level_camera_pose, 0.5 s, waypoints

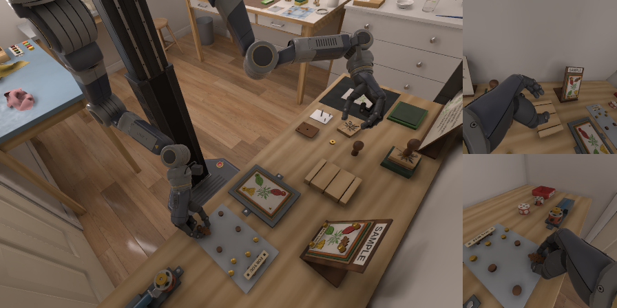R -162 665 257, 50 82 -28, -48 0 -88, 12, tips 16 27 124, 16 65 125, 6 44 67, -10 41 60, -22 40 55. L 301 483 486, -55 60 -58, -72 0 69, 40, tips 15 -20 124, 24 -74 126, 7 -75 126, -10 -40 66, -22 -39 60. Base. Camera 1484, -9 77 63, 99 11 0
R459666314550582472452500412012t500500500i500500500m500500500r500500500l500500500 L575621372445560442428500569040t500500500i500500500m500500500r500500500l500500500 B500500500

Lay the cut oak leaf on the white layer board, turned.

R462663315553582476458501409000t499504499i501495499
